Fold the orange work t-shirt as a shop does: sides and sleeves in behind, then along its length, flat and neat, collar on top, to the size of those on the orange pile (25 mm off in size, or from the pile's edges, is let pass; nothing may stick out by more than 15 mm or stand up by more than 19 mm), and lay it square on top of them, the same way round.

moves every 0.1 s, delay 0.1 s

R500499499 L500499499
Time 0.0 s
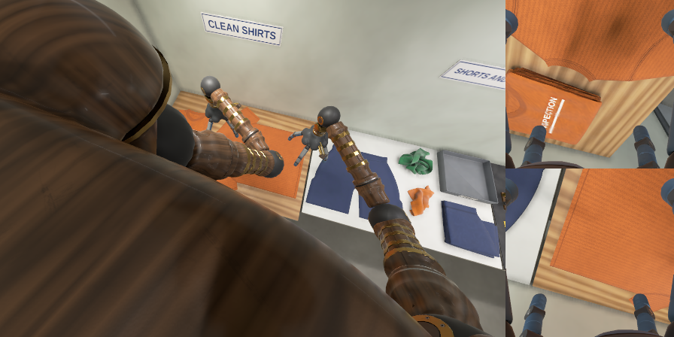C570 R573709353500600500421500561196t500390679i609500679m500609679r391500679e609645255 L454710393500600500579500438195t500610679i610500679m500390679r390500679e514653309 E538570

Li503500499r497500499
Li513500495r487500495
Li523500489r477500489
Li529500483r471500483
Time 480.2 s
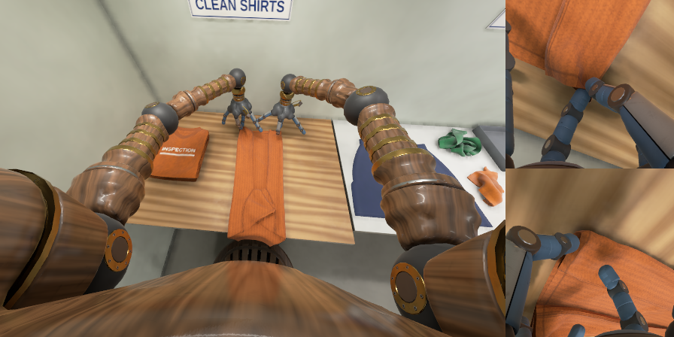C560 R540694431496600491468491406041t500470679i646500657m500530679r354500658e580583347 L482689432501599489468490406000t500506681i623500675m500487681r384500677e422600354 E505560

R500508499502500500500
R500509499
R501509499501500499500e484509500
R500508498
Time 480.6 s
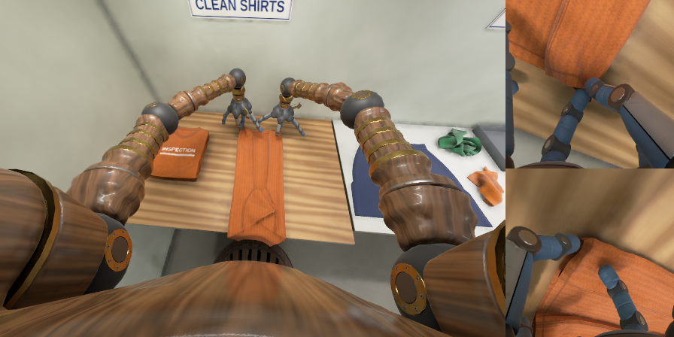C560 R540699432497600493468492405040t500470679i646500657m500530679r354500658e578586347 L482689432501599489468490406000t500506681i623500675m500487681r384500677e422600354 E505560

R499505499
R500505499501500500500
R501504498
hold
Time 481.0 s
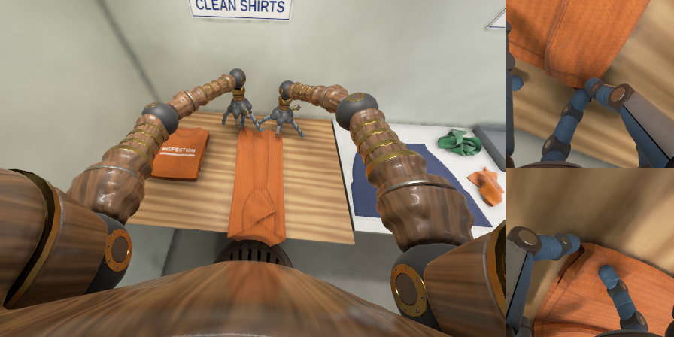C560 R540702432498600493468493405040t500471679i646500657m500530679r354500658e575587347 L482689432501599489468490406000t500506681i623500675m500487681r384500677e422600354 E505560

hold
hold
R500501497t500502501m500496500
R500501496499500500500t500504501m500495500
R500501495t500505500m500495500
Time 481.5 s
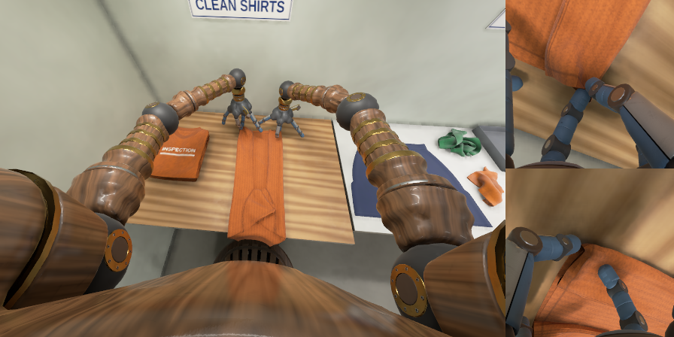C560 R540702432498600494468493405037t500472679i646500657m500528679r354500658e576587347 L482689432501599489468490406000t500506681i623500675m500487681r384500677e422600354 E505560

R499501494499500500500t500505500m500494500
R499501494498500500500t500505500m500494500
R500501495t500505500m500494500
R500501495499500501500t500505500m500494499
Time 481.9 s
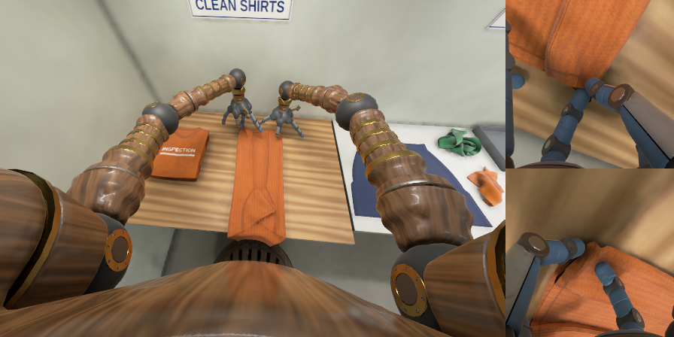C560 R540702431498600492468492405024t500479679i646500657m500522680r354500658e575588347 L482689432501599489468490406000t500506681i623500675m500487681r384500677e422600354 E505560

R500501495499500501500t500505500m500493499
R500501495499500500500t500505500m500494499
R499501495499500500500t500505500m500494500
Rt500505500m500494500
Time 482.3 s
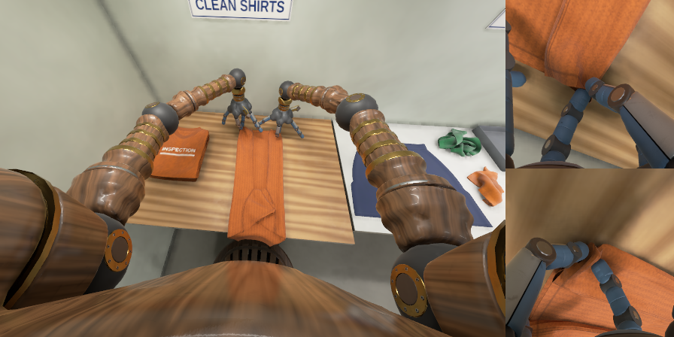C560 R539702430497600491469490406012t500485679i646500657m500516679r354500658e575588347 L482689432501599489468490406000t500506681i623500675m500487681r384500677e422600354 E505560

R500501495t500505500m500494500
R500501495t500506500m500499499
R500501496t500506499
R500500497t500507499
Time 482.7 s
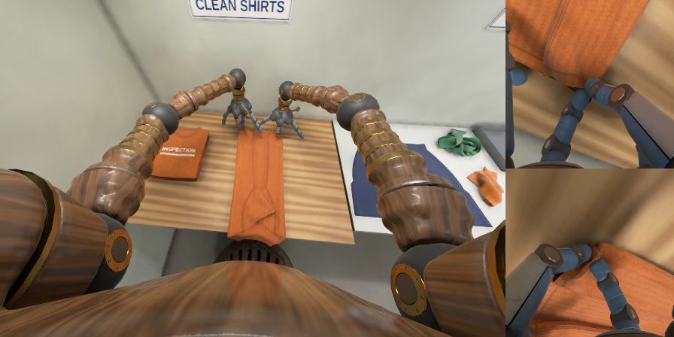C560 R539702429497599490469490406004t500490680i646500657m500514680r354500658e576588347 L482689432501599489468490406000t500506681i623500675m500487681r384500677e423600354 E505560

R500499497501500500500t500508500
Rt500510494i498500502m500485492r503500502
Rt500518486i495500505m500471482r507500506
Rt500525480i492500507m500460473r508500506
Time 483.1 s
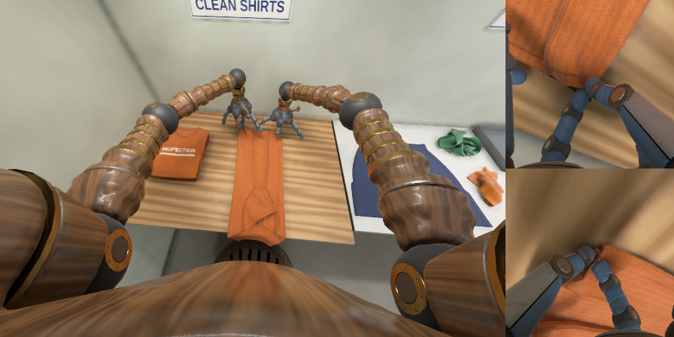C560 R539702429497600491468491406002t500494681i645500658m500515680r356500659e578587346 L482689432501599489468490406000t500506681i623500675m500487681r384500677e422600354 E505560

Rt500526481i492500507m500463474r508500506
R500499498501500499500i492500506r508500506
Ri492500506r508500505
Ri493500505r508500505
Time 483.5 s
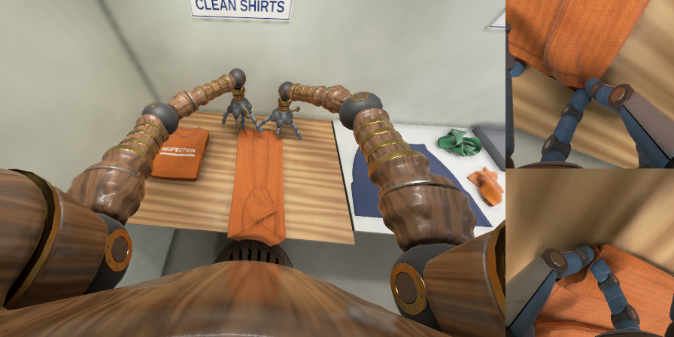C560 R539702429498600492469491405000t500493680i635500667m500513679r366500667e578587346 L482689432501599489468490406000t500506681i623500675m500487681r384500677e422600354 E505560

Ri493500505r508500505
R500498498i496500502r508500505
R500496498500500501500r509500505
R501493498t500526482i501500500r509500504
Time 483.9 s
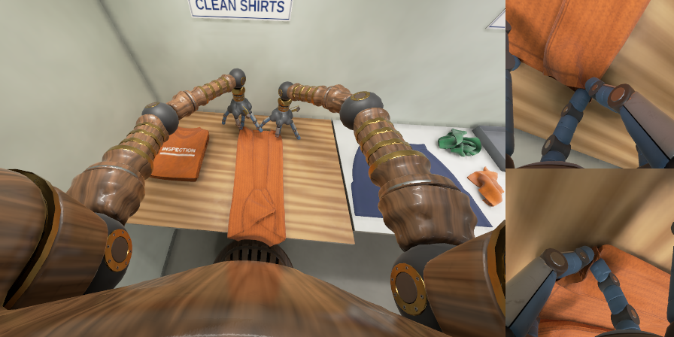C560 R539701429498600492468491405000t500493680i627500673m500513679r376500673e578586346 L482689432501599489468490406000t500506681i623500675m500487681r384500677e422600354 E505560

R501489498r507500503
R501485498499500501500
R501484498i499500500
R500485498i496500502e497495501
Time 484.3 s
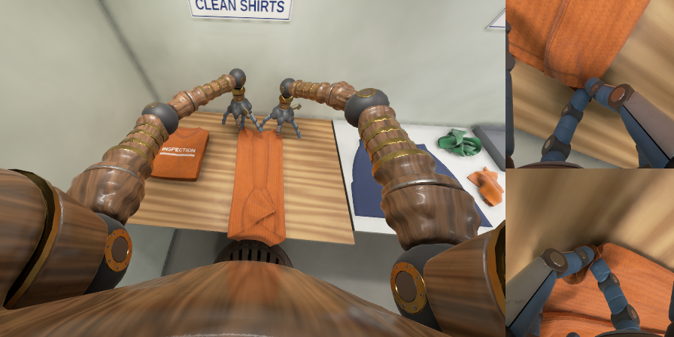C560 R539697429496600491469490406000t500493680i628500671m500513679r384500676e580584346 L482689432501599489468490406000t500506681i623500675m500487681r384500677e422600354 E505560

R500485498500500501500i495500503e498495502
R501485498i495500503e498495502
R501488498499500501500i496500502
R501491499
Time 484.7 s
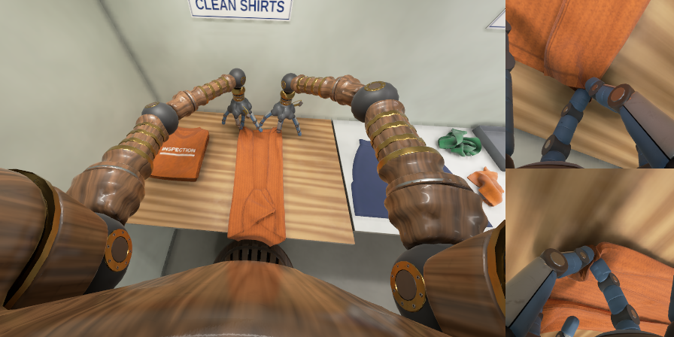C560 R539691428495599491469490406000t500493680i622500675m500513679r384500677e583579347 L482689432501599489468490406000t500506681i623500675m500487681r384500677e422600354 E505560

R501495498
Ri498500501
hold
Ri498500501
hold
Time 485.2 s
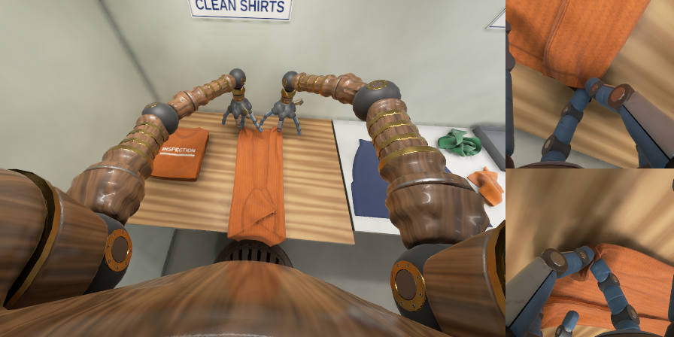C560 R540689428495599490469489406000t500493680i619500676m500513679r384500677e584578347 L482689432501599489468490406000t500506681i623500675m500487681r384500677e422600354 E505560

R500498498 L500498498
R500494496i499500500 L500495496
R500491494 L499491494501500500500
R500488493501501500500i498500500 L499488493
R501486492i498500501 L499487492
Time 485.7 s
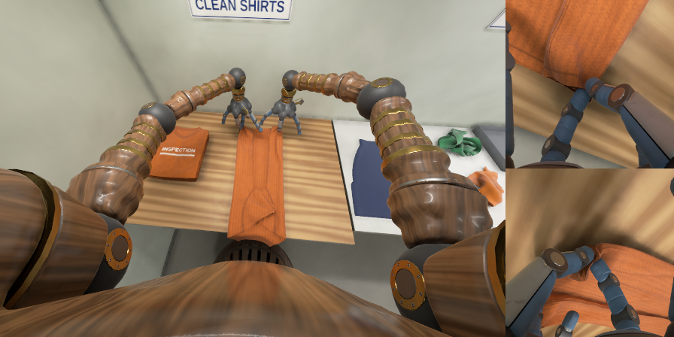C560 R539687427495599490469489406000t500493680i617500676m500513679r384500677e586576346 L482686430501599490468491406000t500506681i623500675m500487681r384500677e420600353 E505560

R502484491501500500500 L499485490501500499500
R501483489 L499483489
R501481488501500500500e509485498 L498482488e490494500
R500479487 L499480487501500500500
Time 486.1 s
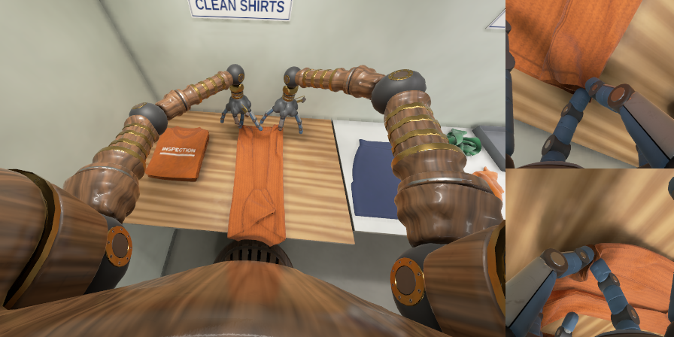C560 R540680423495600492468491406000t500493680i616500677m500513679r384500677e593571345 L481680427502600491468492406000t500506681i623500675m500487681r384500677e414600352 E505560

R501478486501500500500 L499479486
R500478485 L498478485501500500500
R501477484501500500500e510483496 L499478484e496498500
R500477483e510481496 L499478483501500499500e489493499
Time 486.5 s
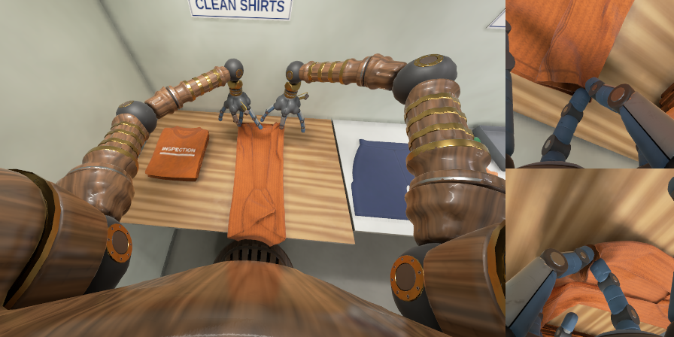C560 R540671417495600494468493405000t500493680i616500677m500513679r384500677e600561343 L480670421501600494468494405000t500506681i623500675m500487681r384500677e406597351 E505560

R500477482501500500500 L499478482
R499478480 L498478481501500500500
R499478480501500500500 L499479480501500500500
R500480480 L499480481
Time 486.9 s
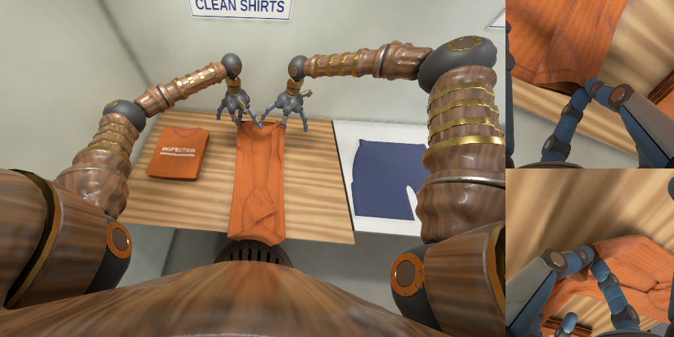C560 R540661410496600496468495405000t500493680i616500677m500513679r384500677e606551340 L480661413502600496468497405000t500506681i623500675m500487681r384500677e399595350 E505560

R500481481501500500500e507483494 L499481481500500499500
R500482481 L499482481501500499500
R499483480 L498483481501500500500
R500484481500500499500 L499485482
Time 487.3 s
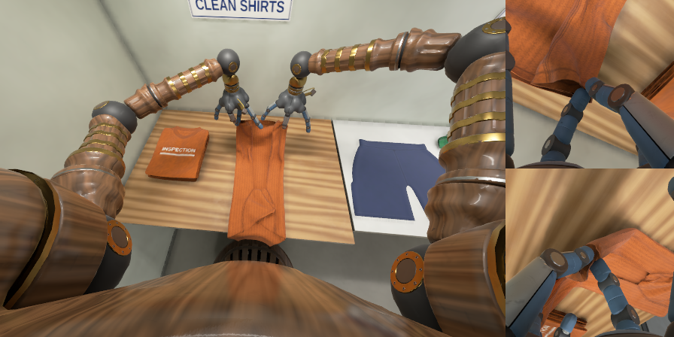C560 R540654402496600498468497405000t500493680i616500677m500513679r384500677e611542336 L479653405503600498468499405000t500506681i623500675m500487681r384500677e393594347 E505560

R500486483501500499500 L500487483500500500500
R500488484e504489495 L499488484501500500500e493496498
R500489486500500500500 L499489486e495495499
R500490488 L500490487e497498499
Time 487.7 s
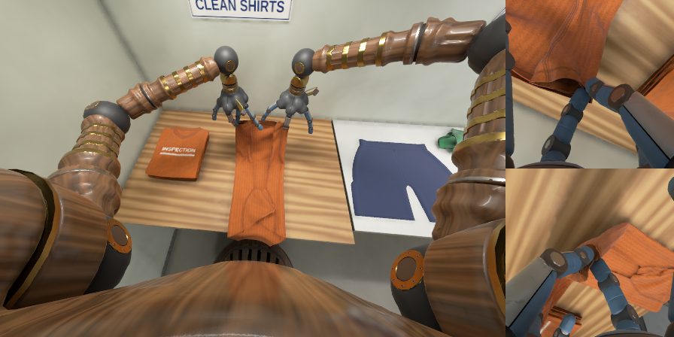C560 R539648395497600500468499405000t500493680i616500677m500513679r384500677e614536333 L479648399503600499468501405000t500506681i623500675m500487681r384500677e388592346 E505560

R500492489501500500500 L500492489500500500500e498499499
R500493491 L500493492
L500496495
hold
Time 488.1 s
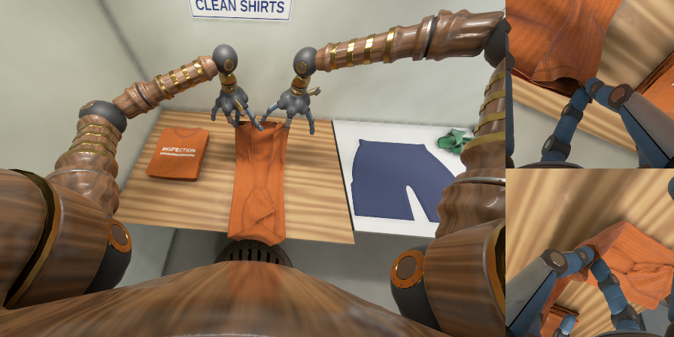C560 R539645391497600501468500405000t500493680i616500677m500513679r384500677e616532331 L479645395503600500468501405000t500506681i623500675m500487681r384500677e387591345 E505560

hold
hold
hold
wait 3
L500499499
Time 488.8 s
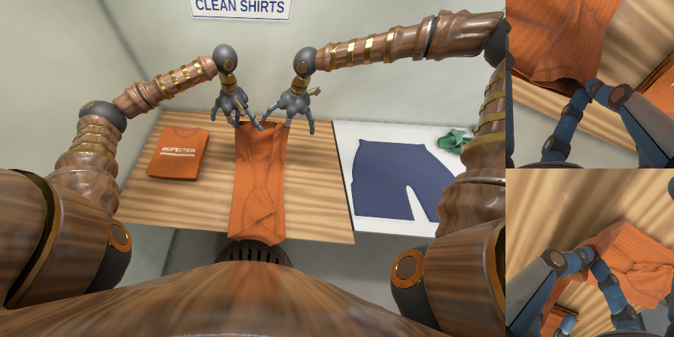C560 R539645391497600500468499405000t500493680i616500677m500513679r384500677e616532330 L479645395503600499468500405000t500506681i623500675m500487681r384500677e387591345 E505560

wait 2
B495500500
B484500500
B471500500
B460500500
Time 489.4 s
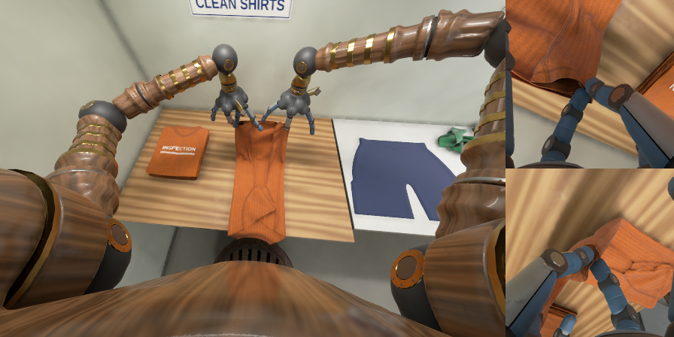C561 R539646390497600500468499405000t500493680i616500677m500513679r384500677e616531330 L479646394503600499468500405000t500506681i623500675m500487681r384500677e386591344 E505560

B450500500
B443500500
B439500500
B437500499
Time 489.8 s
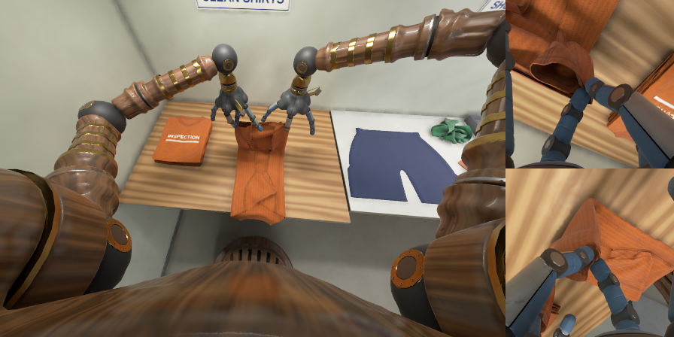C560 R539645391497600501468500405000t500493680i616500677m500513679r384500677e617531334 L479645394503600499468500405000t500506681i623500675m500487681r384500677e387591348 E505560

B438500499
B441500500
B446500500
B454500500
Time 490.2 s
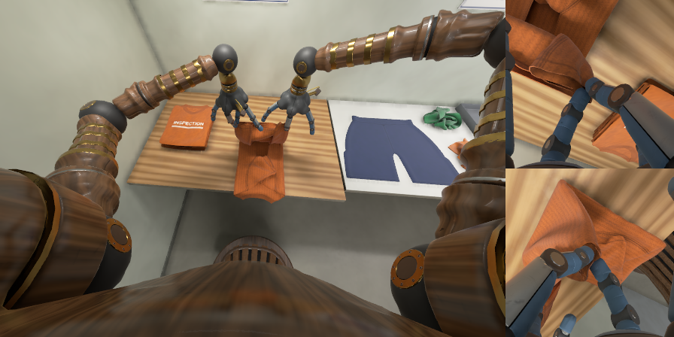C560 R539645391497600501468499405000t500493680i616500677m500513679r384500677e616532334 L479645395503600499468500405000t500506681i623500675m500487681r384500677e387591349 E505560

R500500500 B463500500
B474500500
B487500500
hold
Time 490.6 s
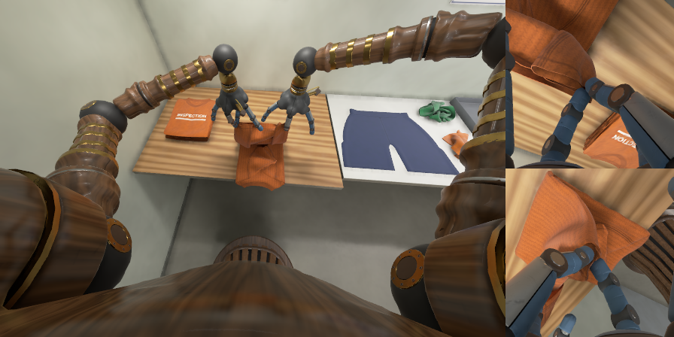C560 R539645392497600501468500405000t500493680i616500677m500513679r384500677e616532333 L479645396503600500468501405000t500506681i623500675m500487681r384500677e387592348 E505560

hold
hold
hold
hold
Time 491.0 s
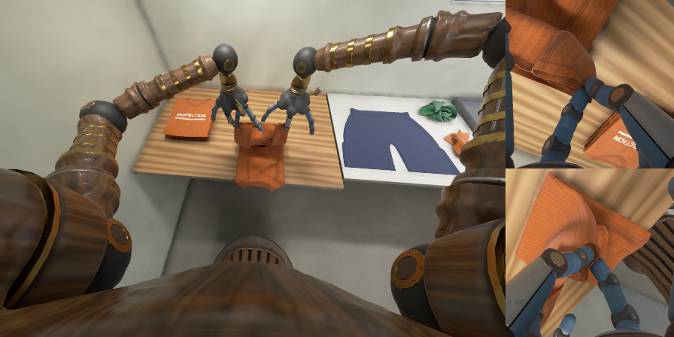C560 R539646391497600500468499405000t500493680i616500677m500513679r384500677e616532330 L479646395503600499468500405000t500506681i623500675m500487681r384500677e387591344 E505560

hold
hold
hold
hold
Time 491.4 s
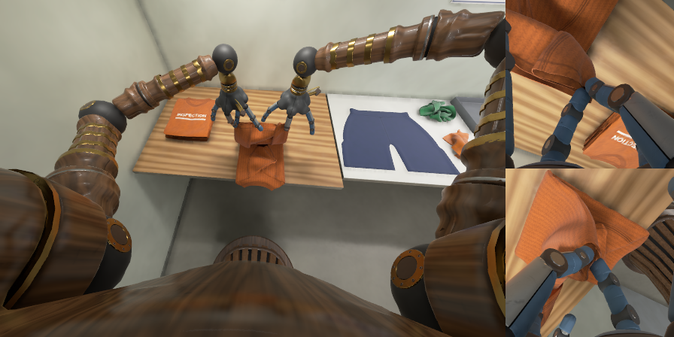C560 R539645391497600501468500405000t500493680i616500677m500513679r384500677e616532331 L479645395503600499468500405000t500506681i623500675m500487681r384500677e387591345 E505560

hold
hold
hold
hold
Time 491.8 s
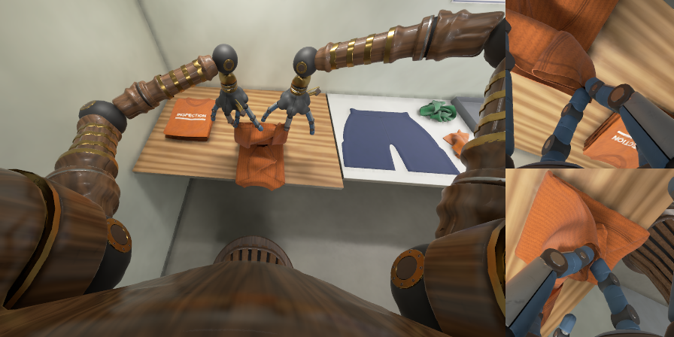C560 R539645391497600500468499405000t500493680i616500677m500513679r384500677e616532330 L479645395503600499468500405000t500506681i623500675m500487681r384500677e387591345 E505560

hold
R501502496501500500500 L500501496501500500500
R502504493 L499504493
R502505490502500500500 L499505490502500500500
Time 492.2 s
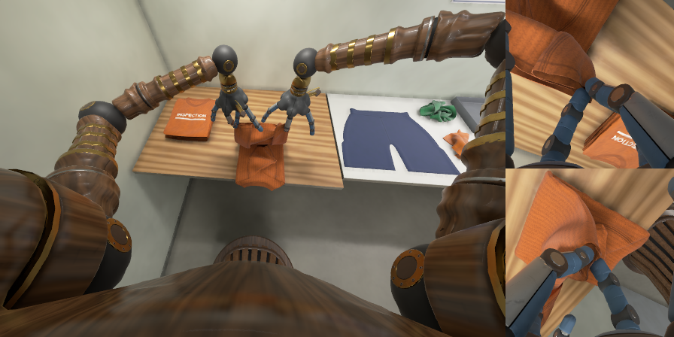C560 R540646390497600501468500405000t500493680i616500677m500513679r384500677e616532330 L479646394503600500468501405000t500506681i623500675m500487681r384500677e386592345 E505560

R502506489 L499506488502500499500
R503508488502500499500 L498508487502500499500
R503509487503500499500 L498509486503500500500
R503510486503500500500e502499498 L498510485503500500500
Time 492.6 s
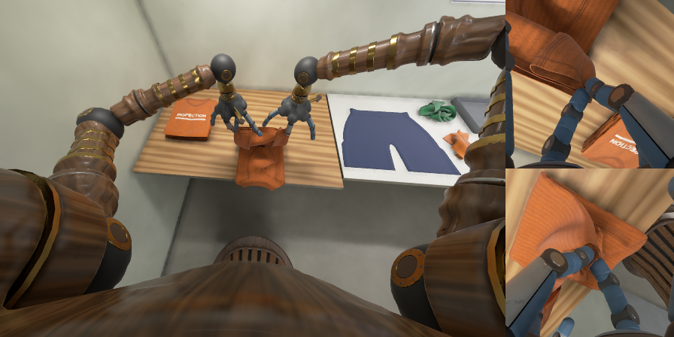C560 R541649386498600504468503405000t500493680i616500677m500513679r384500677e618531329 L478649390504600503468504405000t500506681i623500675m500487681r384500677e383595342 E505560

R504511485503500500500 L498511484503500499500
R504512483503500499500 L498512482503500499500
R503512482503500499500e508512499 L498513481503500499500e491509489
R503514482504500499500e513520498 L498514481503500499500
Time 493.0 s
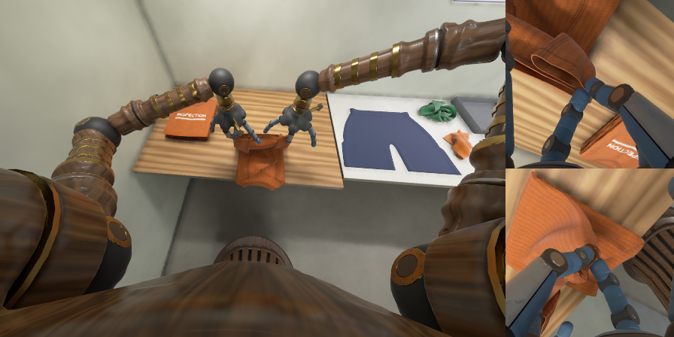C560 R542654380498600509468508405000t500493680i616500677m500513679r384500677e620530328 L477654383505600508469509406000t500506681i623500675m500487681r384500677e379600337 E505560

R503515482504500499500e511518498 L498515481504500499500
R503516482504500499500e507513499 L498516481504500499500
R502517481504500499500e503509501 L497517481504500500500
R502518481504500499500e501509502 L498517480504500500500
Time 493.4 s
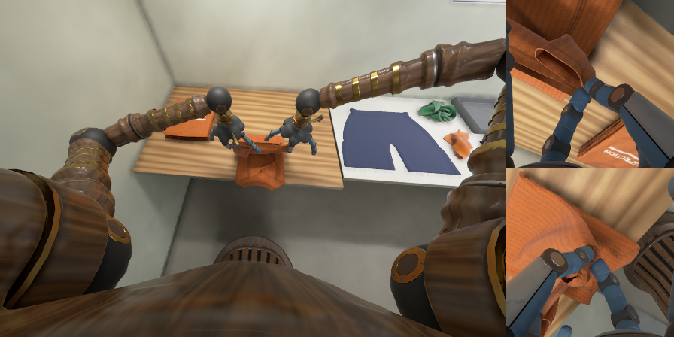C560 R543662372500599515468514406000t500493680i616500677m500513679r384500677e625537326 L476662375507599514469515406000t500506681i623500675m500487681r384500677e374605332 E505560

R501518482504500499500e502511502 L499518480504500499500
R501518482504500499500e500514503 L499518481504501499500
R501518482504500499500 L499518482504500499500
R500518483504500500500 L500518483503500499500
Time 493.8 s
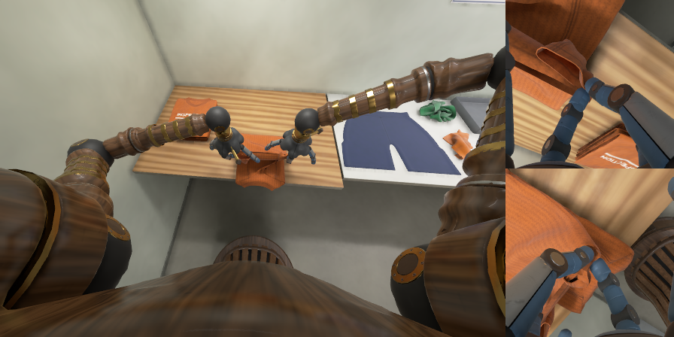C560 R544670365501598521469520407000t500493680i616500677m500513679r384500677e626541327 L475670367507598520468522408000t500506681i623500675m500487681r384500677e371611325 E505560

R500518484504500500500 L500518483503500499500
R500518485503500499500 L500518484504500499500
R500518486503500499500 L500518485504500499500
R500517488504500499500 L499517487503500500500
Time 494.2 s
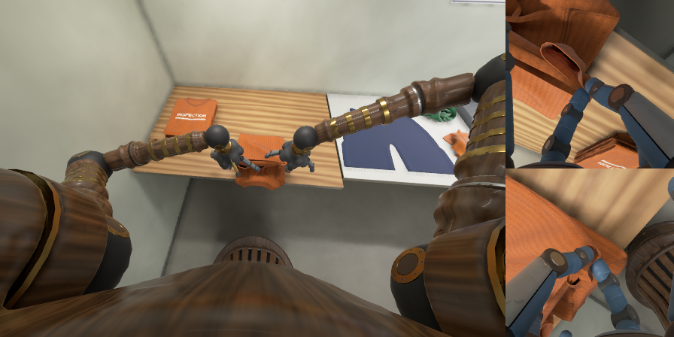C560 R544678359502597526469525408000t500493680i616500677m500513679r384500677e627549328 L475678361509596526469527409000t500506681i623500675m500487681r384500677e368617319 E505560

R500516489504500499500 L500515487503500500500
R500514489503500499500 L501514488503500499500e497505491
R500513490502500499500 L500513489503500499500
R500511491502500500500 L500511491
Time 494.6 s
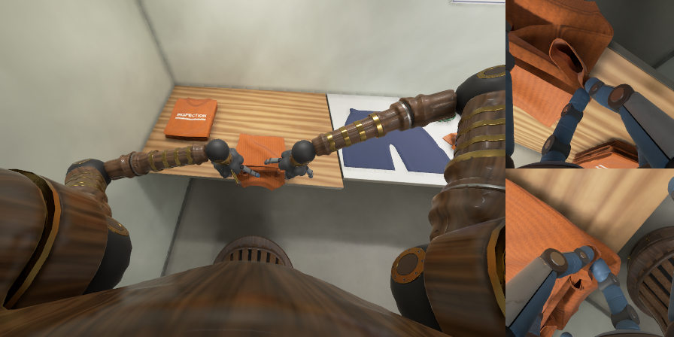C560 R544685355503595531469530410000t500493680i616500677m500513679r384500677e627558329 L475685356510595530469532410000t500506681i623500675m500487681r384500677e367621314 E505560

R500510492502500500500 L500510492502500500500
R500509493502501499500 L500508492502500500500
R500507495502500499500 L501506493
R500503497 L500504496
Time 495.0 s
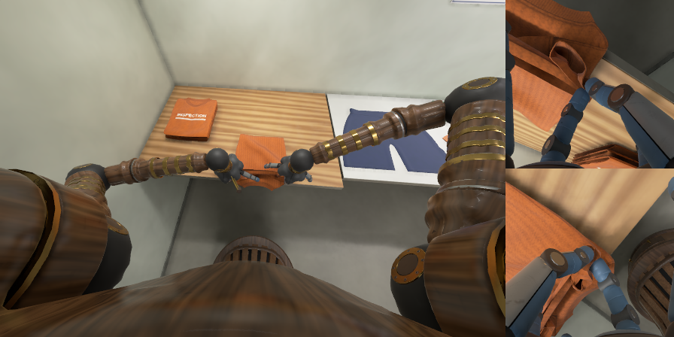C560 R543690352504594533469533411000t500493680i616500677m500513679r384500677e627565329 L475690353510594533469534411000t500506681i623500675m500487681r384500677e366623310 E505560

hold
hold
L500499499501500500500
hold
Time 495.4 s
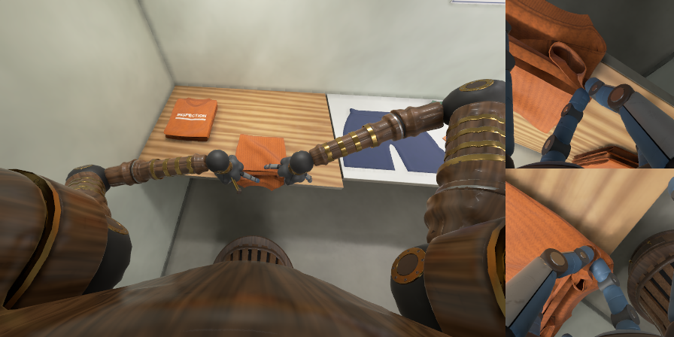C560 R544691352504594534469533411000t500493680i616500677m500513679r384500677e627566329 L475691353510594533469534411000t500506681i623500675m500487681r384500677e366624310 E505560

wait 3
R500500499
R501500499 L500500500
R501500499
hold
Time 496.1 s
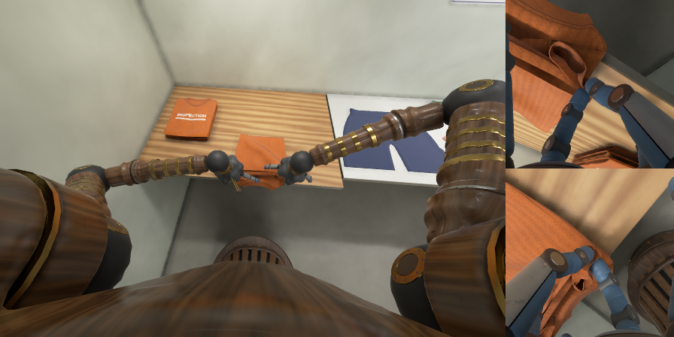C560 R544691352504594534469533411000t500493680i616500677m500513679r384500677e627566329 L475691353510594533469535412000t500506681i623500675m500487681r384500677e366624310 E505560

hold
R498500498501500500500 L502500498501500500500
R497500497502500500500 L503500497502500499500
R496500497503501500500 L504501496502500499500
R495501496503501499500 L505501496503500499500
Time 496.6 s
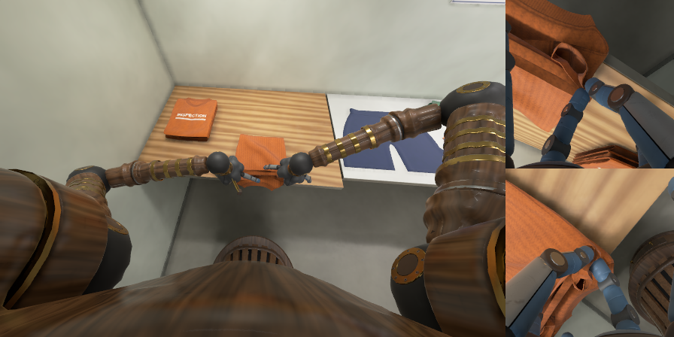C560 R543691352504593536469535412000t500493680i616500677m500513679r384500677e627567329 L476691352511593535470537412000t500506681i623500675m500487681r384500677e366624309 E505560

R494502495503500499500 L505502496504501500500
R494503495504500499500 L505503496504501500500
R496504495505500499500 L504504496504500499500
R497505494505500499500 L502505496505500499500
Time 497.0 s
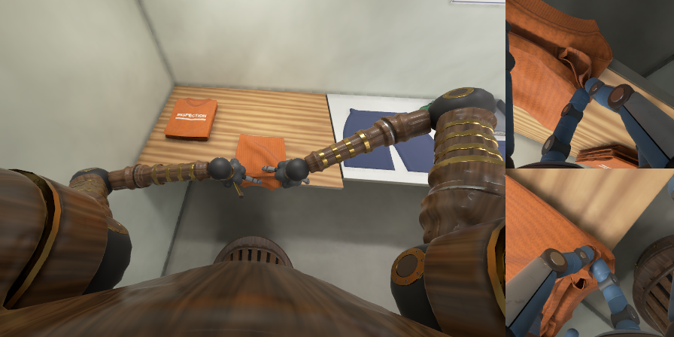C560 R540692350505591541469540414000t500493680i616500677m500513679r384500677e624572330 L478692351512591540469541414000t500506681i623500675m500487681r384500677e367626309 E505560

R499506494504500499500 L501506495505500499500
R500506495504500499500 L500506496504500499500
R501506496504500500500 L499505497503500499500
R501506496504500500500 L498505497503500499500
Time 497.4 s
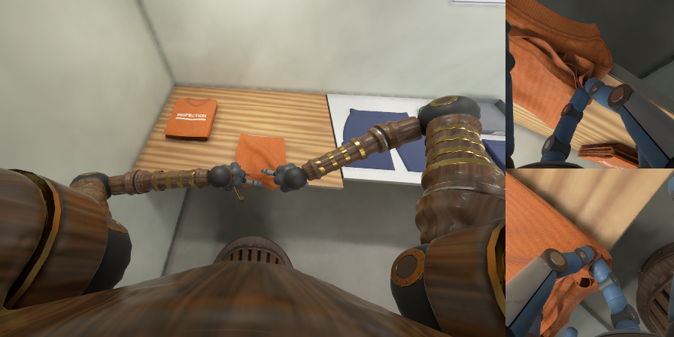C560 R540695349506588546470546416000t500493680i616500677m500513679r384500677e623578331 L479695350513588546470547417000t500506681i623500675m500487681r384500677e367628306 E505560

R502505496503501499500e497506502 L498504497503500499500m500540470
R501503497 L499504498
R500501498501500500500 L499502499501500500500
L500500499
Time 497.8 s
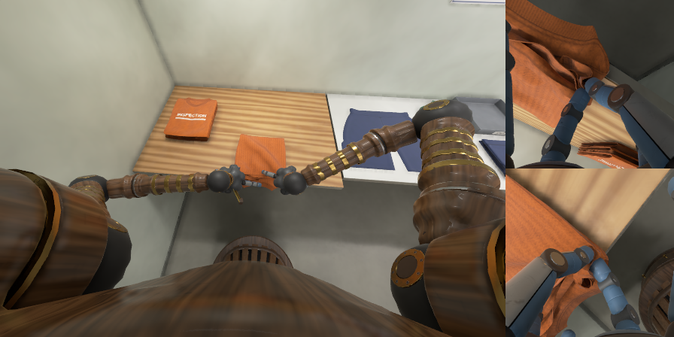C560 R540697348507587549469549418000t500493680i616500677m500513679r384500677e622581331 L478697350514586548470550419000t500506681i623500675m500487681r384500677e365629303 E505560

R501500498
hold
hold
hold
R500499499 L500499499i506500497
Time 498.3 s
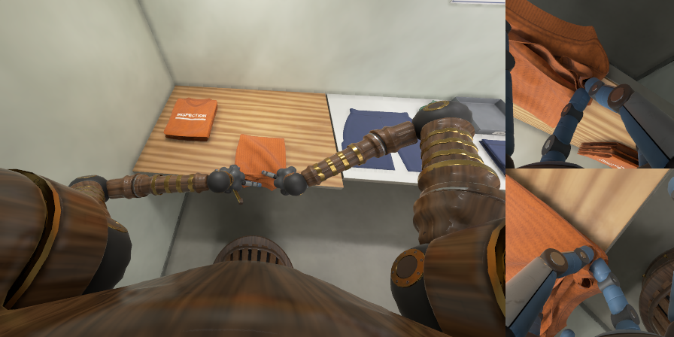C560 R541697347507587550469549418000t500493680i616500677m500513679r384500677e622581331 L478697350514586549470550419000t500506681i623500675m500487681r384500677e365629303 E505560

R500498499t500519486i506500497m500471480r495500498 Lt500479486m500532477r494500497
Rt500503494i517500491m500489492r482500490 L500498499t500497494i511500493m500513489r483500491
R500498499t500486501i523500486m500506499r473500483 L500498498t500509498i516500488m500495497r476500485
Rt500485501m500510501r479500486 L500498498t500516499i512500491m500491498r480500486
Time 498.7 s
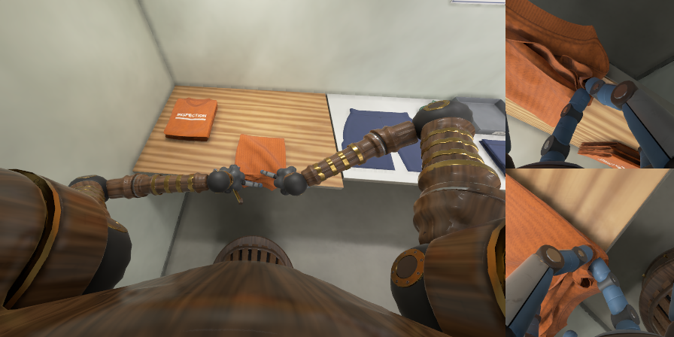C560 R540696347507587550469549418002t500490679i627500672m500511677r373500671e622581331 L478696350514586549470550419000t500507679i631500669m500488679r373500672e365629303 E505560

R500498498t500487500i513500490m500512502r488500491 L500498499t500517500i510500492m500488500r485500488
R500498498t500496499i509500492m500507502r494500495 L500498499t500509500i507500494m500493501
R501498499m500502500 L501498498t500501500
R501498499t500502500 L501498498
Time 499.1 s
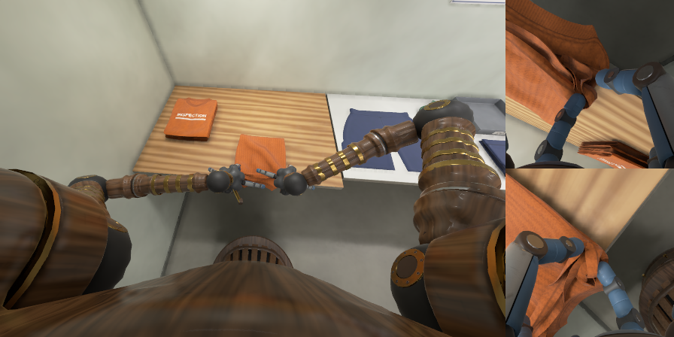C560 R540696347507587550469549418026t500477679i644500659m500522679r355500658e622581331 L478696349514586549470550419026t500524678i645500659m500478678r355500658e365629303 E505560

Rt500501500m500499500 L500498499
hold
R500499499
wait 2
R499497499 L501497499
